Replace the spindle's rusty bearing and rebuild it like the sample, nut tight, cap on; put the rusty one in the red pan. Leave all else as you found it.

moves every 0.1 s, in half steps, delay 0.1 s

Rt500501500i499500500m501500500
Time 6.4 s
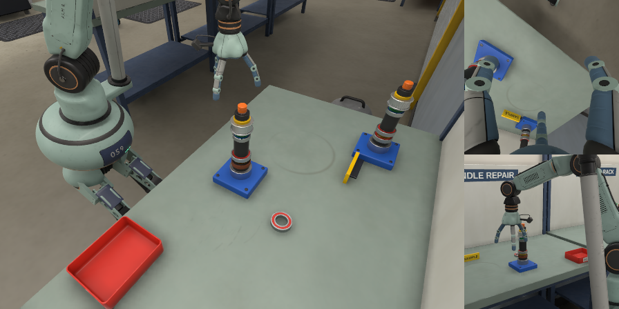C542 R503594433500600500548500588142t500418647i571541647m429541647e421504439

R498486493500504500500t500512500i490494500m510494500
R492464482500512500500
R484442464500520500500t500511500i491495500m509495500
R478430447500524500500t500507499i491495499m509495499
R475428433500528500500t500506500i491495500m509495500
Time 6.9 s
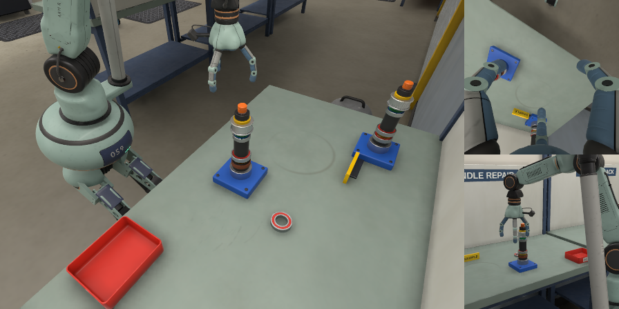C542 R501585427500600500557500582123t500431647i560535647m440535647e418503438

R472434425500530500500t500505500i491495500m509495500
R467442418500530500500t500506500i490494500m510494500
R466452414500528503500t500507500i490494500m510494500
R470464423500526503500t500508500i490494500m510494500
R478478441499520501500t500508500i490494500m510494500
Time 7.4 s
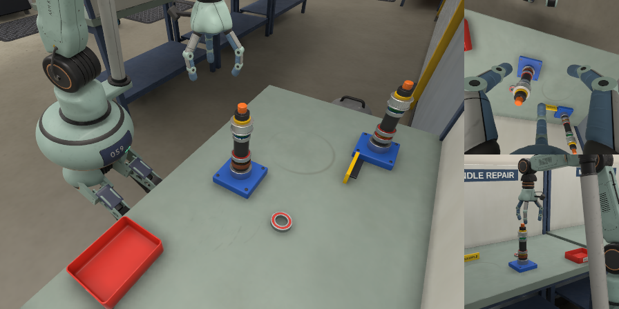C542 R492569406500600501577499564094t500441647i546526647m454526647e411501436

R486488465499512501500t500508500i490494500m510494500
R494496486t500508500i490494500m510494500
R500500497t500508500i490494500m510494500
Rt500511500i495497500m505497500
Rt500512500i495497500m505497500
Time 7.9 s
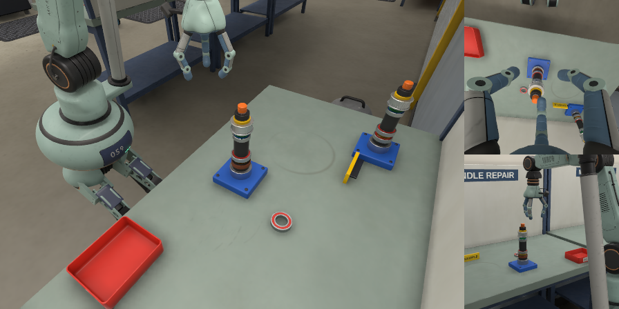C542 R490567399500600500582500558064t500453647i532518647m468518647e411501434

Rt500512500
Rt500506499i489494497m511494497
Rt500504500i499500500m501500500 B508500500
Rt500502500 B523500500
B535499500
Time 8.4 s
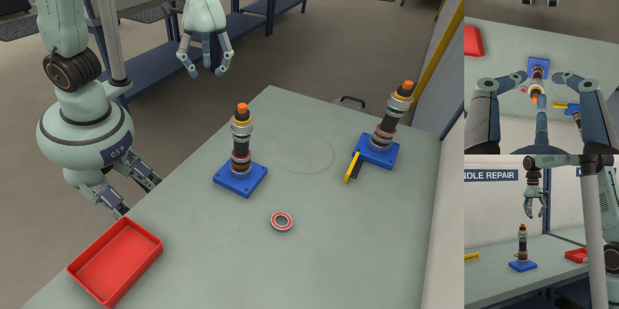C542 R491566399500600500582500558046t500465646i525515646m475515646e412501434

B538499500
B530500500
B514500500
hold
hold
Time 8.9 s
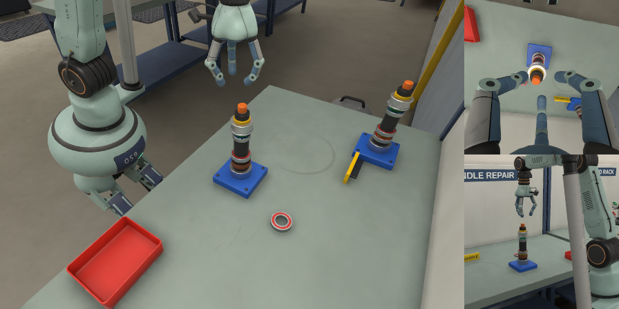C542 R505567391499600500582500558050t500467647i528517647m472517647e426501426

hold
hold
hold
hold
R504518496t500505500i495497500m505497500
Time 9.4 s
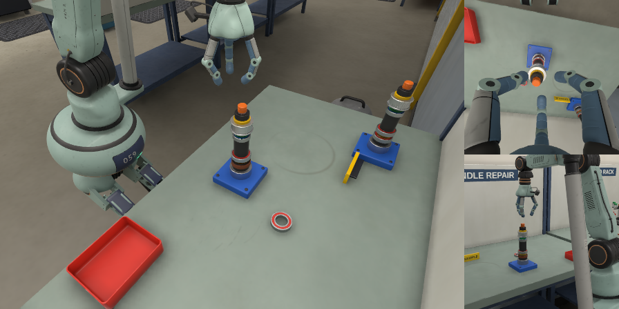C542 R504567391500600500582500558050t500467647i528517647m472517647e425501427

R511532488500502500500
R523522478t500505500
R530506471500502500500t500504499i495497498m505497498
R527506474499502499500t500513495i484490492m516490492
R516516482499502499500t500505498i493496497m507496497
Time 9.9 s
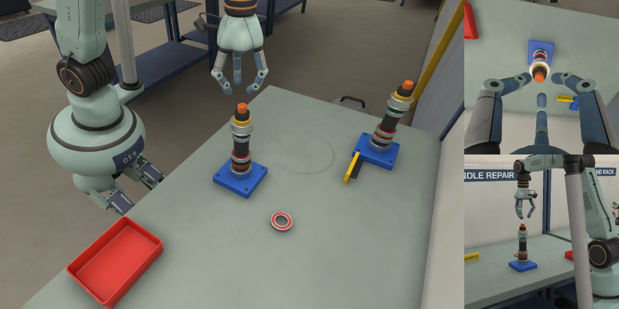C542 R509571386499600500583500556036t500473646i522513646m478513646e430503424

R508536491t500510496i487492494m513492494
R504552496t500494503i509505504m491505504
R501546499
R500532500
R500518500i505503502m495503502
